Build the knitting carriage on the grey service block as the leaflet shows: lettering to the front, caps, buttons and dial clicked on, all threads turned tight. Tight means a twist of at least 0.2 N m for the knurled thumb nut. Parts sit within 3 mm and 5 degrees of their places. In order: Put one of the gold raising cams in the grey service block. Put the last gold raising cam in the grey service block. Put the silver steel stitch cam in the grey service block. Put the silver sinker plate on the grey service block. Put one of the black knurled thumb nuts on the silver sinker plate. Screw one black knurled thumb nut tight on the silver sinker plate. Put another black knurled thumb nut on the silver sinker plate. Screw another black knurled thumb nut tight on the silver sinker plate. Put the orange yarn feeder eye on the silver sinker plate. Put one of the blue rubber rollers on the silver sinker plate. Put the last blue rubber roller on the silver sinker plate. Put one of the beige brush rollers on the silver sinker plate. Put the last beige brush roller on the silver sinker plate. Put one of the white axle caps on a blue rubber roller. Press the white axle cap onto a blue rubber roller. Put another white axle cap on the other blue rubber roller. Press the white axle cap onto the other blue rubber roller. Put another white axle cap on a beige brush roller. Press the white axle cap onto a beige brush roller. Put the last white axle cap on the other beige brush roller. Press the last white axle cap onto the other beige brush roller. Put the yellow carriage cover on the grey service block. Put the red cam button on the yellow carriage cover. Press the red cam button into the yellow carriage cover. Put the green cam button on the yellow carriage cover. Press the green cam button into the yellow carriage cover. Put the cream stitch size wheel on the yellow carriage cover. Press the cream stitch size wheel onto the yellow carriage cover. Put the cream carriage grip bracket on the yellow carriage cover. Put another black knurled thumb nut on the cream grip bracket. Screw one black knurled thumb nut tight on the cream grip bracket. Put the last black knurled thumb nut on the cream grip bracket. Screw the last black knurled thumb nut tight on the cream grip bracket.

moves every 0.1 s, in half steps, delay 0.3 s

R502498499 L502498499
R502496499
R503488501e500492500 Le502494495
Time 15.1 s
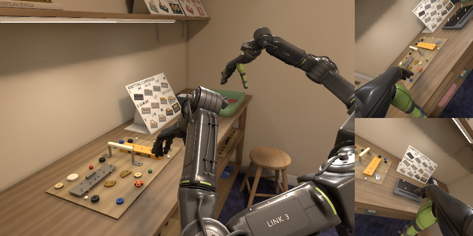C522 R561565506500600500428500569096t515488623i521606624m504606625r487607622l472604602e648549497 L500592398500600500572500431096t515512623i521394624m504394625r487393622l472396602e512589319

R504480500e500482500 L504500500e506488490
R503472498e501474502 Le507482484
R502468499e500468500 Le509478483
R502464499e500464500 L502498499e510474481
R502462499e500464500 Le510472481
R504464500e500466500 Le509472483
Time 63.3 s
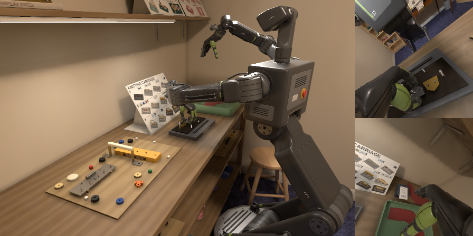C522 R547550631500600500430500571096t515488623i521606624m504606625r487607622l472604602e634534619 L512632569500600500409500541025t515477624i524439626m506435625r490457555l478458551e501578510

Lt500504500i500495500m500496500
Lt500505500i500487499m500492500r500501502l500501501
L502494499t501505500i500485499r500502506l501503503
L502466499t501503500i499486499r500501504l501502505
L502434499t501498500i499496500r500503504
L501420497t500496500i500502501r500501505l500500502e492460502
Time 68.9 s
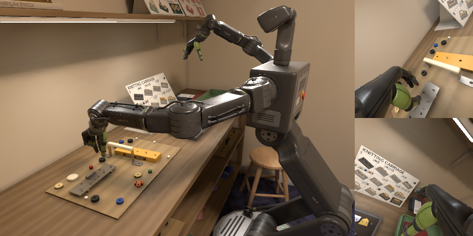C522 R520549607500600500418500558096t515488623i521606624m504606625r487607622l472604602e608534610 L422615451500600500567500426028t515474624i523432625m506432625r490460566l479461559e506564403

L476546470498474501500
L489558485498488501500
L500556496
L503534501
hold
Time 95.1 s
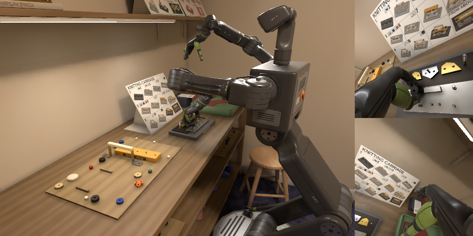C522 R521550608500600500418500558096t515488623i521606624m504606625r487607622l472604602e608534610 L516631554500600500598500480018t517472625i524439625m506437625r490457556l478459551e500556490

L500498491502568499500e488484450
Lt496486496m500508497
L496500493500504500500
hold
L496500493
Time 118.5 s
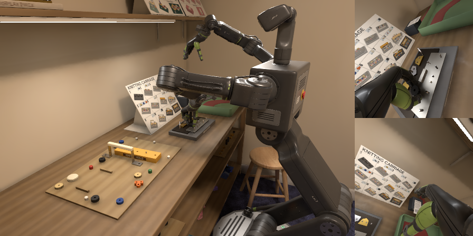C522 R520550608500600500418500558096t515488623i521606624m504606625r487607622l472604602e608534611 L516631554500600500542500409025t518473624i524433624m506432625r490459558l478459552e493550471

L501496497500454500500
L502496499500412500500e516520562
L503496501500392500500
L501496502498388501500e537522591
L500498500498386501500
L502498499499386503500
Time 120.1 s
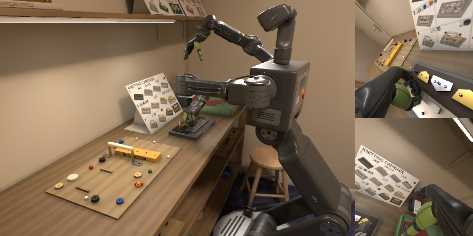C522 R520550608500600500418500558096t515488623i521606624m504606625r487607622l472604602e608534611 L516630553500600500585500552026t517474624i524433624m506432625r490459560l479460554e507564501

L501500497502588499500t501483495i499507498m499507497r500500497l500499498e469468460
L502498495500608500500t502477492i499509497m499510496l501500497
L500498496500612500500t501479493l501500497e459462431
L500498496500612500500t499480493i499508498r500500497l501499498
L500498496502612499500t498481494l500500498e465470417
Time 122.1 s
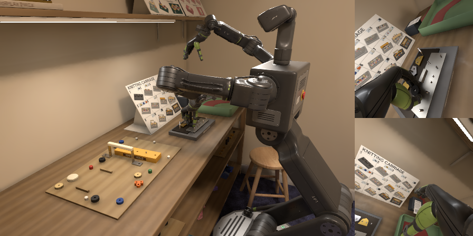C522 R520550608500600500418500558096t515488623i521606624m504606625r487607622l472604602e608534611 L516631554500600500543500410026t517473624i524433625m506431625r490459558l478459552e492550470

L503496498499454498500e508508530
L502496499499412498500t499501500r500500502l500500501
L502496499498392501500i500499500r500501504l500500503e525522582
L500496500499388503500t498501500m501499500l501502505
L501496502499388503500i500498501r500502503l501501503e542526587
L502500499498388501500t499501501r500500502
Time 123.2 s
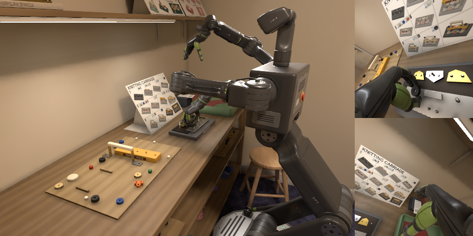C522 R521549608500600500418500558096t515488623i521606624m504606625r487607622l472604602e608535610 L516630554500600500597500526030t515476624i524430626m507430625r490461563l479460557e504561497

Lr500499501
Ll501501501
hold
L499498498t500495500i500505500m500505500
L499500498
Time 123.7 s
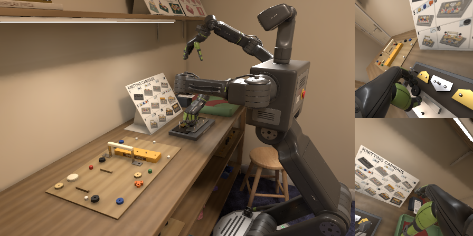C522 R520550608500600500418500558096t515488623i521606624m504606625r487607622l472604602e608533611 L516630553500600500585500552030t515476625i524430626m507430625r490460565l478460559e507563501

L501500497500524500500t500498500i500502500m500502500
L501500497500570500500t500492498i499503499m500502499r500500499l500500499e477474471
L501500497502602499500t501487496i499505498m499504498r500500497l500500497
L502498495502610499500t501485496i499506498m499505498l501500497e460462437
L500496496502612499500t500485495i499506498m500506497r500500497
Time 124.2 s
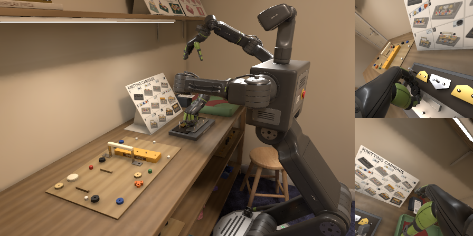C522 R520550608500600500418500558096t515488623i521606624m504606625r487607622l472604602e608533611 L516631554500600499592500539024t516473625i524434626m507434625r490460566l479461560e507562501

L500496496500612500500t499484495i499507498m500507498r500500497l501499497e461468418
L500496496502610499500
L498496497502612499500t498483495i499508498m500508498r500500497e473474414
L498496497503588501500t498484495r500500497l500500498
L499496498503542501500t498485495i499507498m500507497l500500498
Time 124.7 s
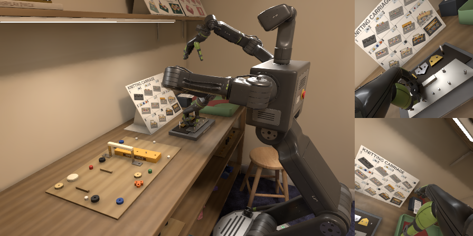C522 R520550608500600500418500558096t515488623i521606624m504606625r487607622l472604602e608533611 L517631554500600499581500441019t517469624i523436625m506435624r490460561l480461556e497553484

Lt498487496i499506498m500506498r500499497l500500498
Lt498490497i499505499m500505498l500499498
Lt497494498i500502499m500503499
Lt499497500i500501500m500501500
Lt500499500i500500499m500501500r500501501l500501501
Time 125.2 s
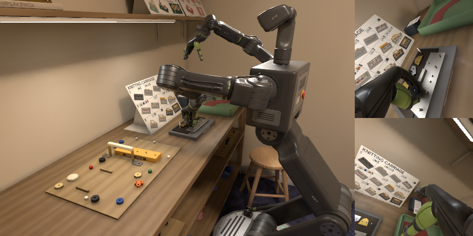C522 R520550608500600500418500558096t515488623i521606624m504606625r487607622l472604602e608534611 L517631554499600500542500409019t517470624i523437625m506435625r491460558l479460552e493549471

L499496498t500501500i500498500m500498500
Lt500502500i500496500m500496500
Lt500502499
Li500499500m500499500
hold
Lt500501500i499500500r500500501l500500501
L501498497500476500500t499501500i500499500r500500502l500500503
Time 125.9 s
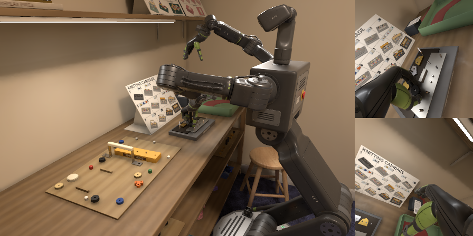C522 R520550608500600500418500558096t515488623i521606624m504606625r487607622l472604602e608534611 L516631554499600500542500409026t517473624i524433625m506431625r491460558l479460552e493549471

L501496497499430498500m500499500r499499505l500501503e512514546
L502496499500398500500t499501500i501498500r499500504l501501503
L503496501499388503500t499501501i500499501r500501503l501501503e531522588
L503498501498388501500r500500502
L500498500498388501500r500500502l500500502e539532579
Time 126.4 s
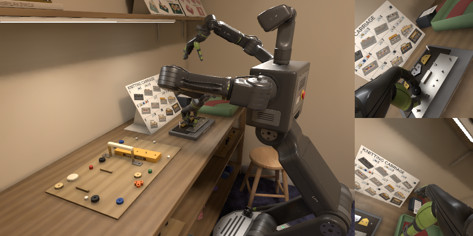C522 R520550607500600500418500558096t515488623i521606624m504606625r487607622l472604602e608534611 L516630553501600500570500429028t516475624i524432625m506431625r490460561l478461555e494551475

L501500497498388501500r500500502
L501498497498386501500r500500502e542538563
L503500496498412501500l500499501
L503498496498458501500r500499501
hold
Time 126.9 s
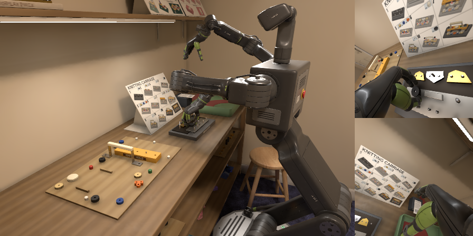C522 R520550608500600500418500558096t515488623i521606624m504606625r487607622l472604602e608533611 L516630554500600500597500525030t515476625i523431626m506431625r490461565l479462558e503559496

hold
hold
L502502499t500495500i500505500m500504501
L500502500500508500500
L501500497502548499500t500498500i500501500m500502500
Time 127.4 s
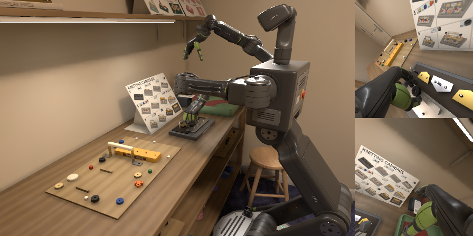C522 R520550607500600500418500558096t515488623i521606624m504606625r487607622l472604602e608533611 L516630553500600499585500552030t515476625i523431626m506431625r490460566l479461559e507563501

L501498497502588499500t500493498i500503499m500502498r500500499e471464461
L500498496502608499500t500498499i500501499m500502499r499500500
L502498495500612500500i500501500e459464431
L500496496500612500500t498496499i500501500
L501498497502612499500t499489498i499505499m500503499r500500498l500500498e461470414
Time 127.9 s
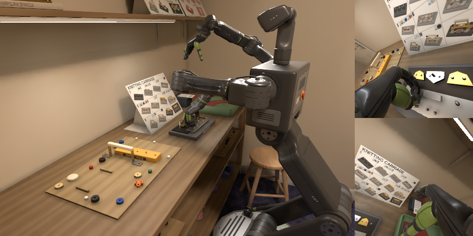C522 R520550608500600500418501558096t515488623i521606624m504606625r487607622l472604602e608534611 L517631554500600500599500510021t516471624i524436625m506434625r490460566l479461559e504559497

L501500497502612499500t500484495i499508497m500506497r501500497l501500497
L501498497502604499500t500485496i499507498e478476423
L499496498502564499500t499488496m500506498r500500497l501499497
L499496498502522499500t499489497m500505499r500500497
Lt499492498i499506499m500504499l500500498
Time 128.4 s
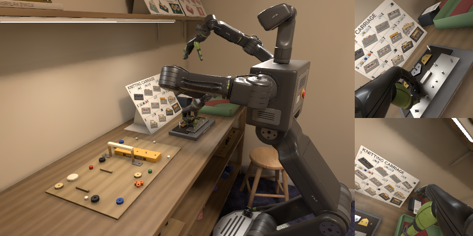C522 R520550608500600500418500558096t515488623i521606624m504606625r487607622l472604602e608533611 L517631554500600499559499419019t516470624i524436625m506435625r490460564l479461557e494551477

Lt499494499i499504499m500503499r500500497l500500498
Ll500500498
Lt499495499i500503499m500502499r500499498l500499498
Lt499497500i500501500m500501500r500499500l501500500
Lt500499500i500500501m500500501r500500501l500500501
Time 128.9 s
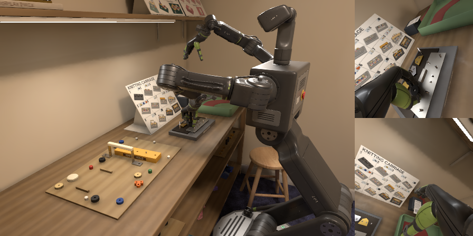C522 R520550608500600500418500558096t515488623i521606624m504606625r487607622l472604602e608534611 L517631554500600499542500409020t516471624i523436625m506435625r490460560l479460554e493549471

Lt500502500i500498500m500498500
Lt500504500i500496500m500496500
Lt500503499
Li500497500m500498500r500500501
Lt499501500r500500502l501501502
Lt499501500r500500504l501502503
L502496499500476500500r500500504
L502496499500430500500l500501502e512514546
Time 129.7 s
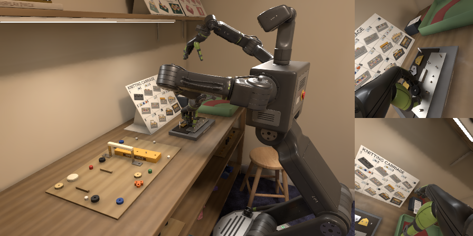C522 R520550608500600500418500558096t515488623i521606624m504606625r487607622l472604602e608534611 L516631554500600499543500410029t516475624i524431626m506431625r490460560l478460554e493549471

L502496499500400500500r500500502l500500502
L502496499499390503500r500500502e530526586
L500496500499386503500e539524590
L500498500499386503500l500500501
L501500497498388501500
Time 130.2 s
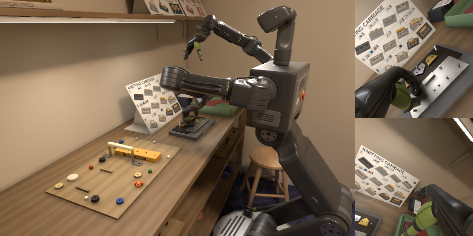C522 R520550607500600500418500558096t515488623i521606624m504606625r487607622l472604602e608534611 L516630554501600500583499444030t515476624i524431626m506431625r491460565l479462558e495552479

L501496497498386501500e541540562
L501498497498412501500l500499501
L501498497500458500500
hold
hold
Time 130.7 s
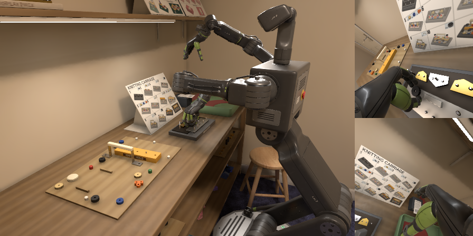C522 R520549608500600500418500558096t515488623i521606624m504606625r487607622l472604602e608534611 L516630554500600500590500543030t515476624i524431626m506431625r491460566l479462559e505561499

hold
L502502499t500495500i500505500m500505500
L502504499500508500500
L501502497500546500500
L501498497500588500500t500493499i499504499m500503499r500500499l500500499e471464461
